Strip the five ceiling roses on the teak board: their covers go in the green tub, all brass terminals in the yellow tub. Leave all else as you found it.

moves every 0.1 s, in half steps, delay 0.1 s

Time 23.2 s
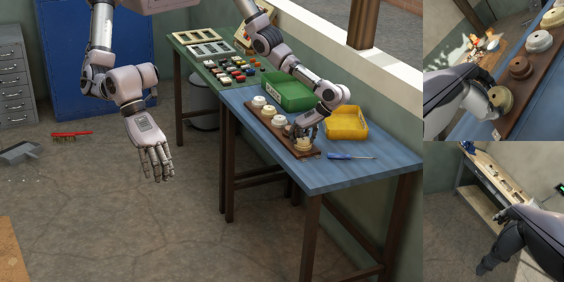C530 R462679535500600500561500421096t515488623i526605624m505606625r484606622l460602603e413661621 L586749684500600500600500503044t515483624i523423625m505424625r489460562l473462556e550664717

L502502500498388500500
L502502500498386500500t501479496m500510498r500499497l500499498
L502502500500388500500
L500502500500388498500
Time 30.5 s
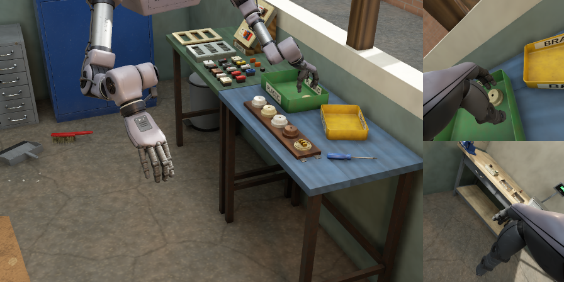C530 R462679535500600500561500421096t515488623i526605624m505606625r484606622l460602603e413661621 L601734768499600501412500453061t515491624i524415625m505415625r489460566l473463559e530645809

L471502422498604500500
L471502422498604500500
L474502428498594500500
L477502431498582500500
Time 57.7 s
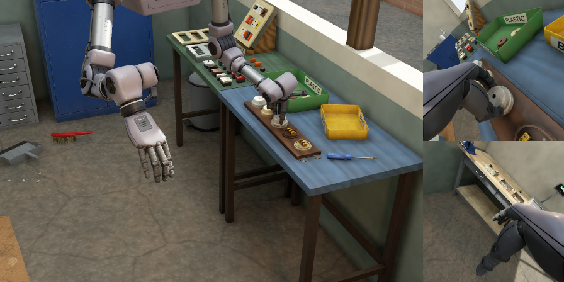C530 R462679535500600500561500421096t515488623i526605624m505606625r484606622l460602603e413661621 L569749729500600500512500401045t514484624i523424625m505425625r488457556l472460551e510680752

hold
L502500500500510500500t501500500i500499500m500499500
L502500500500548500500t500502500i500497500m500497500
L500500500500588500500t501507500i501493500m500493500r500501503l500501502
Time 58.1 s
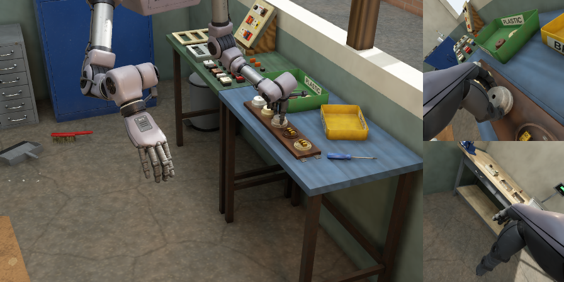C530 R463679535500600500561500421096t515488623i526605624m505606625r484606622l460602603e413661621 L570749729500600500497500400049t514486624i523422625m505422625r488457556l472460551e507680753

L496500501500608500500i501492500m500491500r500501505l501502505
L498500500500614500500t500504500i500495500m500494500r500501505l501502506
L500500502498612498500t500501500i500499500m500499500r500501505l500502505
L500500502498614498500t500499500i500501500r500501504l500501504
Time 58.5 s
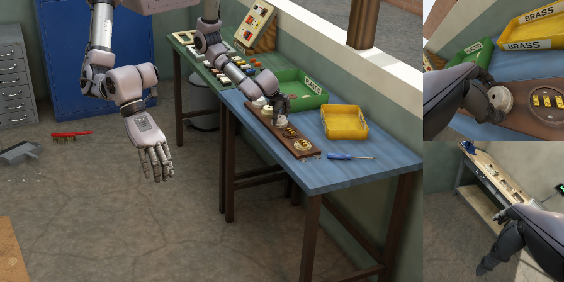C530 R462679535500600500561500421096t515488623i526605624m505606625r484606622l460602603e413661621 L569749729499600501433500426063t515492624i524415625m505414625r488458561l473462556e496678761

L498498502498612498500r500501504
L500498500498610498500
L500498500498614498500
L500500500498612500500
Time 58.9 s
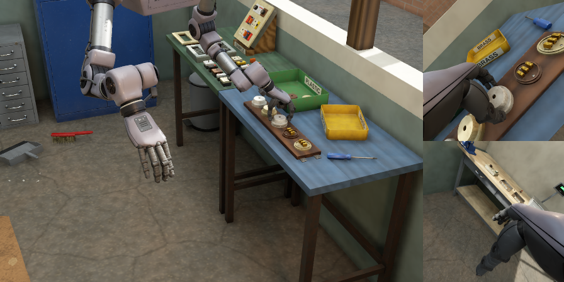C530 R462679535500600500561500421096t515488623i526605624m505606625r484606622l460602603e413661621 L569749729499600501400499500061t515491624i524416625m505415625r489459566l473463559e490670780

L500498502498602500500
L502498500498594500500
L502498500498586500500
L502500500498584500500
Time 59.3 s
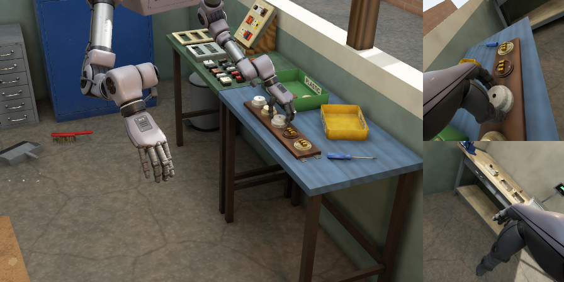C530 R462679535500600500561500421096t515488623i526605624m505606625r484606622l460602603e413661621 L569749729500600501426499567061t515491624i524416625m505415625r489459566l473463559e500662795

L500500502498584500500
L500498502498586502500
L500498500500588502500
L502498498500592502500
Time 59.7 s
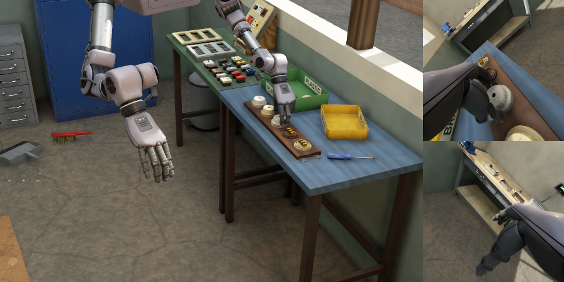C530 R462679535500600500561500421096t515488623i526605624m505606625r484606622l460602603e413661621 L569749730501600501480499598061t515491624i524416625m505415625r489459566l473463559e518656802

L499498496498600502500
L499496496498610502500
L500496498499614504500
L500498498501614504500
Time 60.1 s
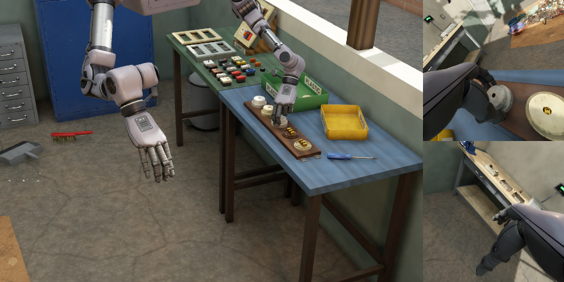C530 R463679535500600500561500421096t515488623i526605624m505606625r484606622l460602603e414661621 L569749730502600500553499585061t515491624i524416625m505415625r489459566l473463559e534655797

L500498498500612502500
L500500498500614502500
L500500500502614502500
L500498498502600502500
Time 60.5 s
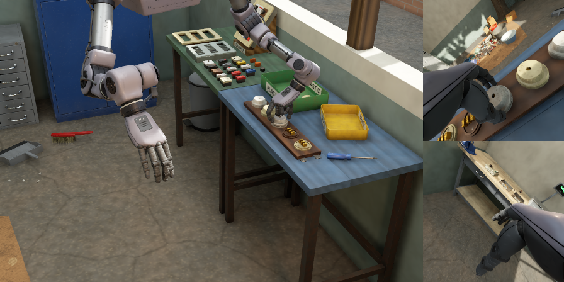C530 R463679535500600500561500421096t515488623i526605624m505606625r484606622l460602603e413661621 L569749729501600499598499518061t515491624i524416625m505415625r489459566l473463559e537666779

L498496498504558501500
L498498500504520501500
hold
hold
